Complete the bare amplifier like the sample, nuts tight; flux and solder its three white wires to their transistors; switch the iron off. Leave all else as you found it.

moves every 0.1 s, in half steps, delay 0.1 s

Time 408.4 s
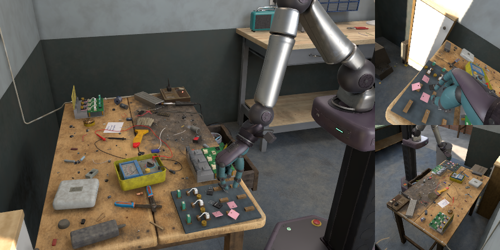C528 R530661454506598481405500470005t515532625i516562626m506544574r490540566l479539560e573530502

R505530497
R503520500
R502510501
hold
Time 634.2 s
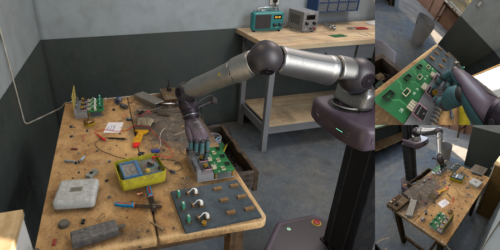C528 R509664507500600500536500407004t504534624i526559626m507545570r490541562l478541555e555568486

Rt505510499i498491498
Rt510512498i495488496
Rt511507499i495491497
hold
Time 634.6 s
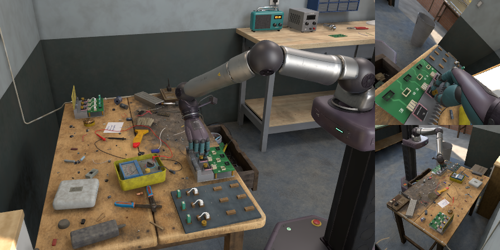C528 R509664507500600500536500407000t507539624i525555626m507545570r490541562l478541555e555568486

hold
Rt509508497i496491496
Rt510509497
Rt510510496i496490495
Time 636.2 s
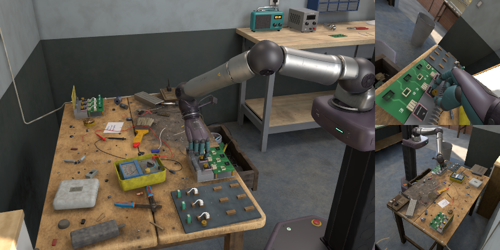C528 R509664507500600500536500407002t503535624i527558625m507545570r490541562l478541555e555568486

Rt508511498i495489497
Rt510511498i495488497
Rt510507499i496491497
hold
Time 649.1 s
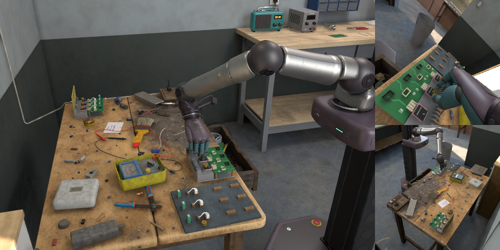C528 R509665507500600500536500407002t515535624i516559626m507545570r490541562l478541555e555568486

Rt501495500i499504500
Rt498496499i502502499
Rt492499500i506500500
Rt488503500i510497500
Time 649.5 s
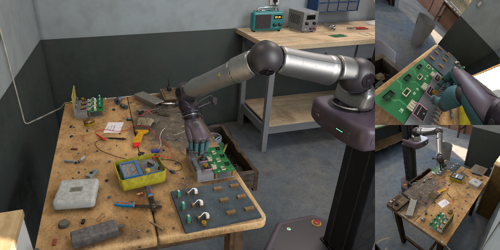C528 R509665507500600500536500407008t516530624i516563626m507545570r490541562l478541555e555568486

Rt489506500i510495500
Rt495507499i505494499
Rt503509499i499491498
Rt509512499i495488497
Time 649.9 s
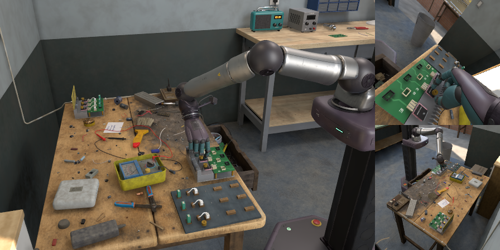C528 R509665507500600500536500407001t503535624i527558625m507545570r490541562l478541555e555568486

Rt510511498i495488496
Rt510507499i496492497
Ri496492497
Rt510507497i496491496
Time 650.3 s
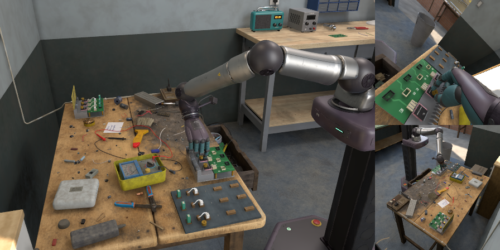C528 R509664507500600500536500407000t507539624i525555626m507545570r490541562l478541555e555568486

Rt510508497i496491496
Rt510509496i495490495
Rt510510496
hold
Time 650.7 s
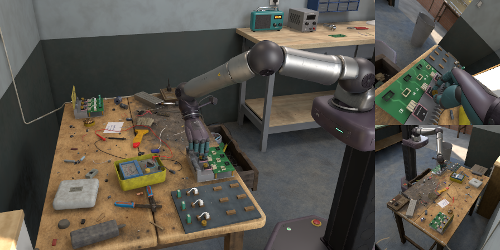C528 R509665507500600500536500407001t510536624i519558626m507545570r490541562l478541555e555568486

Rt509512496i500487496
Rt507513496
Rt503497500i499502500
Rt501495500i499504500
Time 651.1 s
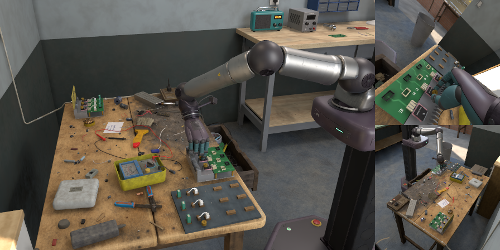C528 R509665507500600500536500407002t516535624i516559626m507545570r490541562l478541555e555568486

Rt499495500
Rt494497500i504501500
Rt490502500i509498500
Rt488505500i511495500
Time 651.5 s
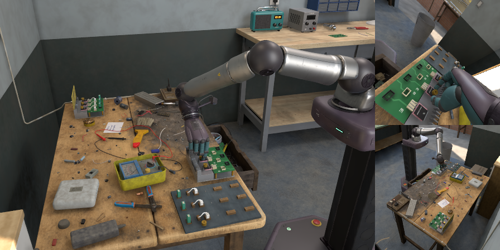C528 R509665507500600500536500407008t511531624i520562626m507545570r490541562l478541555e555568486

Rt492507500i507494499
Rt500508499i501493498
Rt507511498i496490497
Rt510512498i494488497
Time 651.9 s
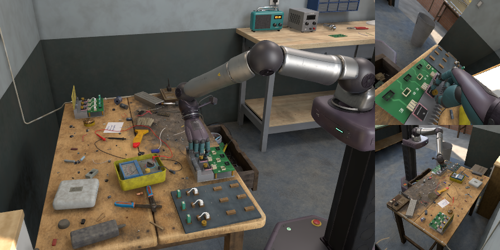C528 R509665507500600500536500407000t506539623i526555625m507545570r490541562l478541555e555568486

Rt510507499i496491497
Ri496492497
Rt510507498
Rt510508497i496491496
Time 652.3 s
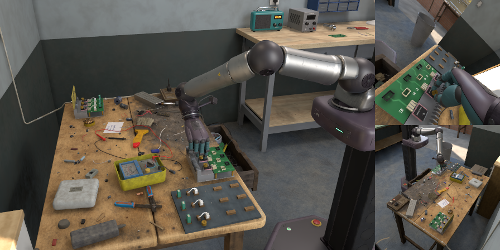C528 R509664507500600500536500407000t508538624i523556626m507545570r490541562l478541555e555568486

hold
Rt510510496i496489495
hold
Rt509512496
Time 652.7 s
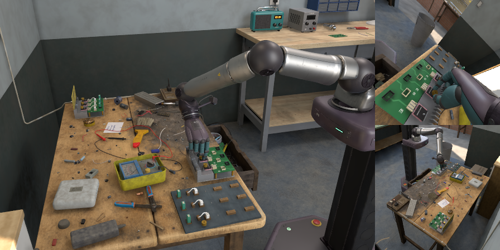C528 R509665507500600500536500407001t511536624i519558626m507545570r490541562l478541555e555568486

hold
Rt503499500i499501500
Rt502495500i498504500
hold
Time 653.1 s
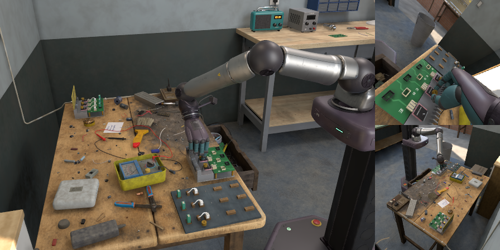C528 R509665507500600500536500407004t515534624i516560626m507545570r490541562l478541555e555568486

Rt497497500i502502500
Rt492500500i508499500
Rt488504500i511496500
Rt489506500i509495500
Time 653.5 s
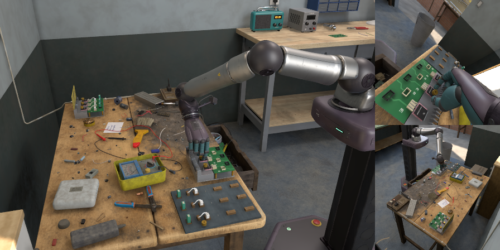C528 R509665507500600500536500407007t508532624i523561626m507545570r490541562l478541555e555568486

Rt496507499i503494499
Rt504510499i497491498
Rt510512498i495488496
Rt511507499i496491497
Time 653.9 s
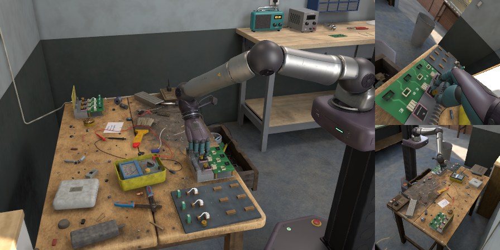C528 R509665507500600500536500407000t505539624i525555625m507545570r490541562l478541555e555568486

hold
Ri496491497
Rt510508497i496491496
Ri496490496
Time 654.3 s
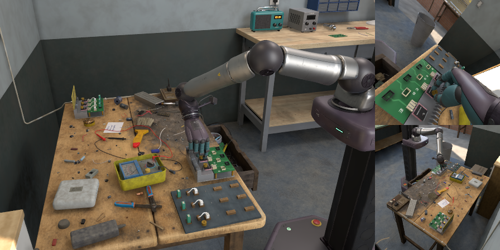C528 R509664507500600500536500407000t508538624i523556626m507545570r490541562l478541555e555568486

Rt510510496i496490495
Ri496489495
Rt509511496
Rt508512496
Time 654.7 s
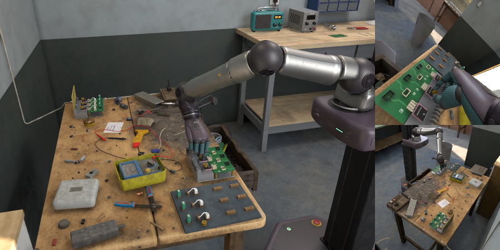C528 R509665507500600500536500407002t512536624i517559626m507545570r490541562l478541555e555568486

Rt504499500i499500500
Rt502497500i499502500
Rt502495500i499504500
Rt499496499i501503499
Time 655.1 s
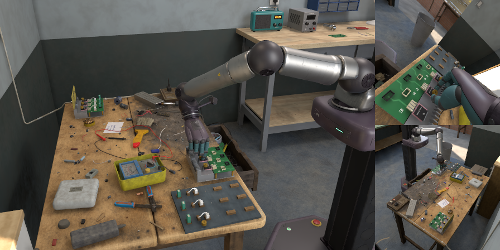C528 R509665507500600500536500407005t516533624i515561626m507545570r490541562l478541555e555568486

Rt494498500i506501500
Rt489502500i510498500
Rt488506500i510495500
Rt493507500i506493500
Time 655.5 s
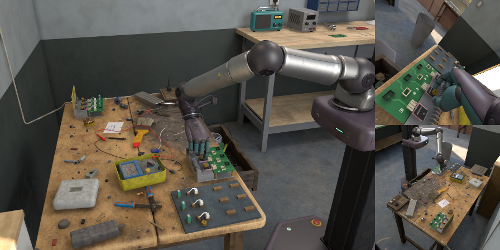C528 R509665507500600500536500407007t508531624i524562626m507545570r490541562l478541555e555568486

Rt501509499i500491499
Rt508511498i495489497
Rt510511498i494488496
Rt510506499i496492497
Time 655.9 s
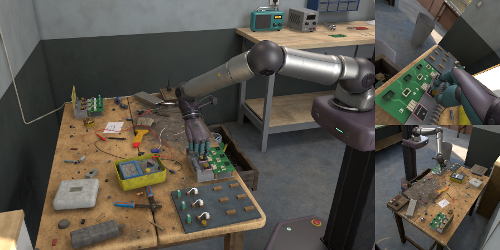C528 R509665507500600500536500407000t506539624i525555626m507545570r490541562l478541555e555568486

Rt510507499i497492497
Rt510507498i497491496
Rt510508497i496491496
Rt510509496i495490495
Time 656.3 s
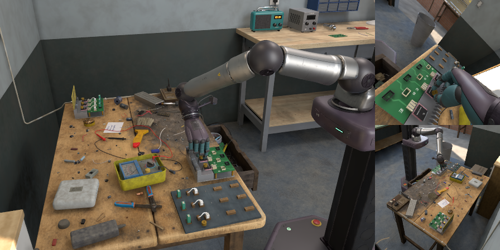C528 R509665507500600500536500407000t509537624i523557626m507545570r490541562l478541555e555568486

Rt510510496
Ri497488495
Rt508512496
Ri500487496
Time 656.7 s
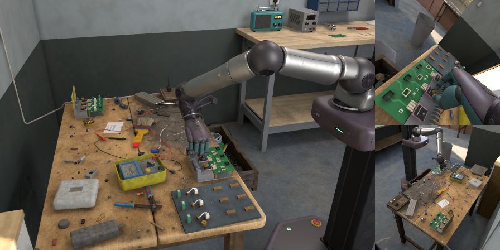C528 R509665507500600500536500407002t513535624i517559626m507545570r490541562l478541555e555568486

Rt502498500i499501500
Rt502495500i500504500
Rt501495500
Rt496497500i504502500
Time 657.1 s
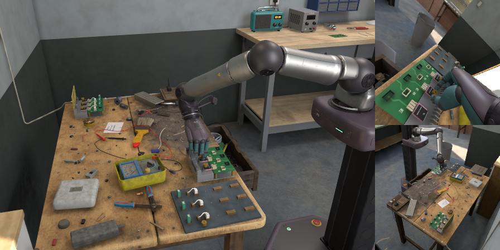C528 R509665507500600500536500407007t516532624i515562626m507545570r490541562l478541555e555568486

Rt490501500i508499500
Rt488505500i511496500
Rt491507500i508494500
Rt498508499i502493499
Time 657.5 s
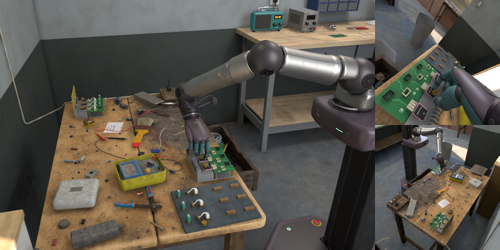C528 R509665507500600500536500407005t505533624i526560626m507545570r490541562l478541555e555568486

Rt505510498i496490497
Rt509511498i494488496
Rt510507499i495491497
Rt510506499
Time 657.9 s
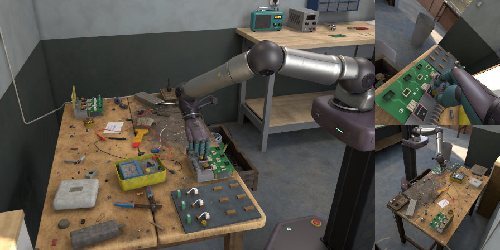C528 R509665507500600500536500407000t506539624i524556626m507545570r490541562l478541555e555568486

Rt510507498i497491497
Rt510508497i497491496
Rt510509497i497490496
Rt510510496i497489495
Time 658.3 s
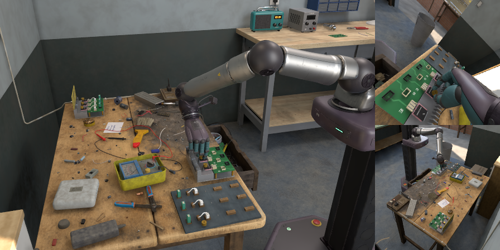C528 R509665507500600500536500407000t509537624i522557626m507545570r490541562l478541555e555568486

Ri497488495
hold
Rt508512496
Rt503499500i498500500
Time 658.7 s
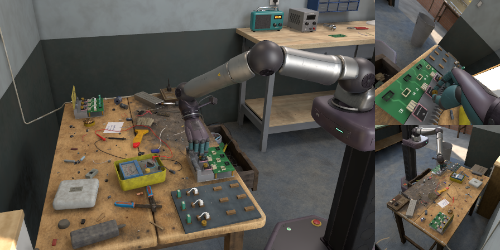C528 R509665507500600500536500407002t514535624i517559626m507545570r490541562l478541555e555568486

Rt502496500i498503500
Rt501495500i499504500
Rt498496499i502503499
Rt493499500i507500500
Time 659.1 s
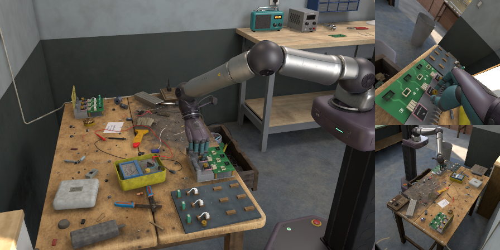C528 R509665507500600500536500407009t516530624i516563626m507545570r490541562l478541555e555568486

Rt489503500i510497500
Rt489506500i510494500
Rt495507500i505494499
Rt503509499i499491498
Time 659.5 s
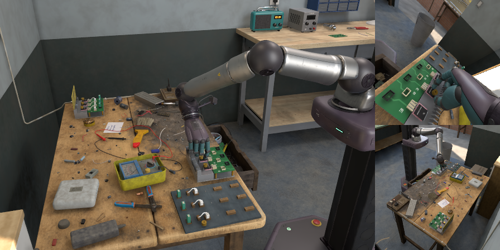C528 R509665507500600500536500407002t503535624i527558625m507545570r490541562l478541555e555568486

Rt509512498i495488497
Rt509511498i494488497
Rt509507499i495492497
Rt510507498
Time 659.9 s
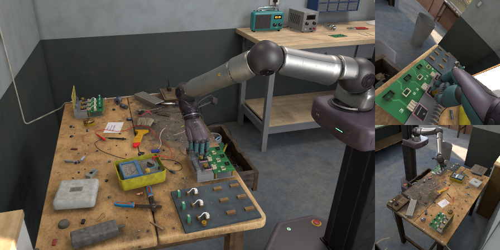C528 R509664507500600500536500407000t507539624i524555626m507545570r490541562l478541555e555568486

Ri497491496
Rt510509497i497491496
Rt510510496i496490495
Ri496489495
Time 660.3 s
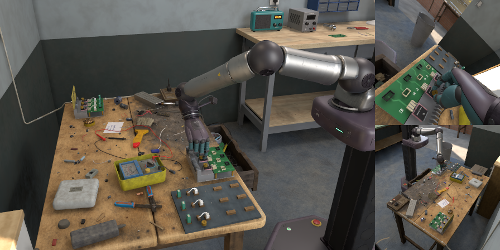C528 R509665507500600500536500407000t509537624i522557626m507545570r490541562l478541555e555568486

Rt509511496
Rt508512496i499487496
hold
Rt503508497i501491497
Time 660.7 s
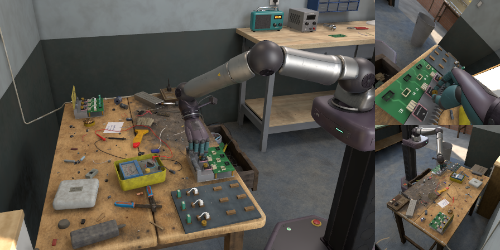C528 R509665507500600500536500407002t515535624i516559626m507545570r490541562l478541555e555568486

R502500501t502500499i500499499
Rt501495500i499504500
hold
Ri499502499
